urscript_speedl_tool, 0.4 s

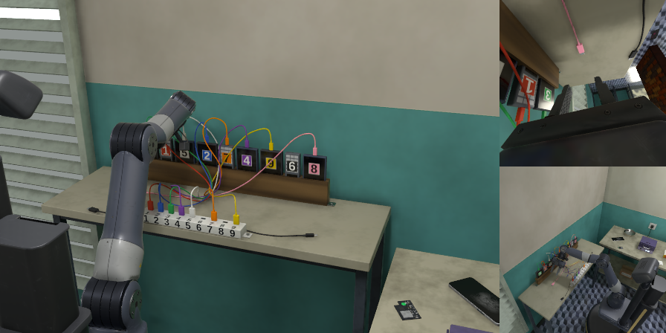R -334 654 1693, -56 78 28, -34 9 -94, 46. Base. Camera 1639, -1 38 92, 100 2 0

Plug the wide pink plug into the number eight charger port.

speedl(in_tool([0.089, 0.012, 0.123, -0.12, -0.25, 0.17]), a=5)
rq_move(147)
set_base([0.000, 0.000, 0.000])
